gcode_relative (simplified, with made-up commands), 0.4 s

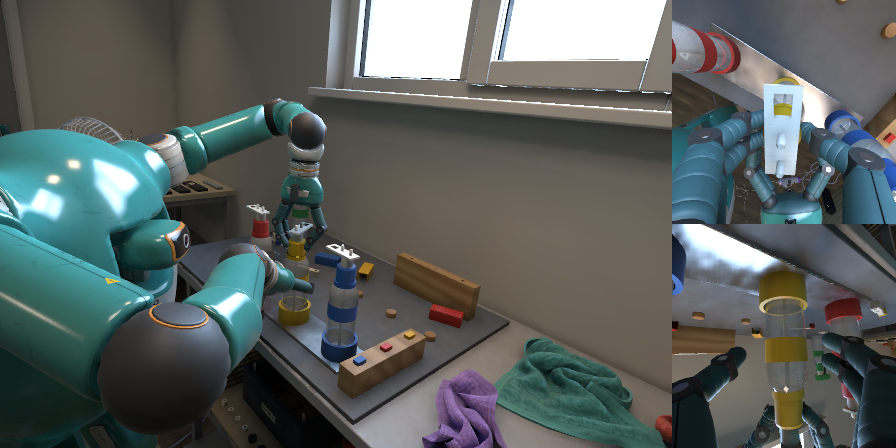R 346 137 129, 16 83 -53, -98 19 0, 76, tips 0 -47 146, 12 45 147, -12 46 146. L 357 192 205, -3 3 -100, 95 -30 -3, 27, tips 0 22 145, 12 -20 146, -12 -22 146. Base. Camera 469 -603 510, -4 95 -31, 99 7 8

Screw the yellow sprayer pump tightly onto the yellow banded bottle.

T1 G91 G1 X0.0 Y0.0 Z0.0 A0.0 B0.0 C0.0 S76.2
T2 G91 G1 X-0.4 Y1.5 Z-1.0 A-0.1 B-0.4 C49.1 S11.6
T2 M100 (thumb) 0.0 -3.1 -3.0
T2 M100 (index) 0.0 3.0 -2.0
T2 M100 (middle) 0.0 3.0 -2.0
